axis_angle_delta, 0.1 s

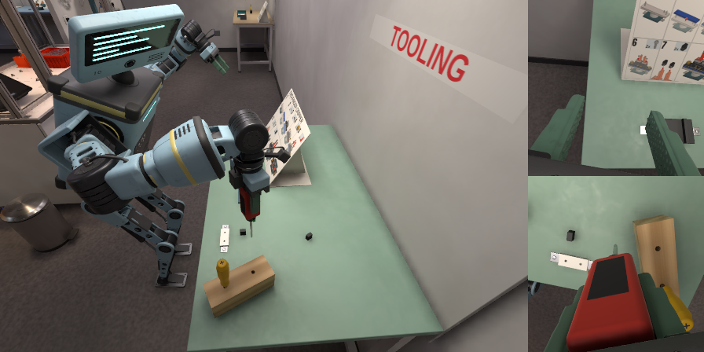R 537 -462 1119, -1 -1 -100, 46 -89 1, 42. L 427 350 1187, 65 -10 -76, -15 -99 0, 58. Base. Camera 544 -894 1590, 5 75 -66, 100 -5 1

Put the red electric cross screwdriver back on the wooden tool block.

right position: 0.1 -4.7 -1.0; rotation: 0.03 -0.07 -1.00 1.0; gripper: 3.2
left position: 0.0 0.0 -0.1
base: 0.0 0.0 0.0
